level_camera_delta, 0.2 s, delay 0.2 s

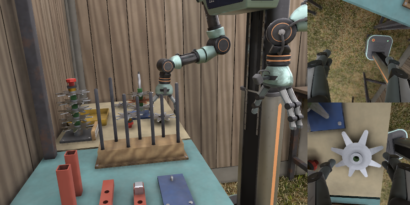R 30 362 1186, -9 100 0, 99 9 9, 114, tips 0 -66 146, 12 65 147, -12 65 146. L 337 234 666, 0 100 0, -36 0 93, 126, tips 0 75 145, 12 -74 147, -12 -74 147. Base. Camera 422, -1 25 97, 100 5 0

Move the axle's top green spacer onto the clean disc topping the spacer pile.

R500494501499503500497t500504500i500496500m500495500 L500500500 B500500500
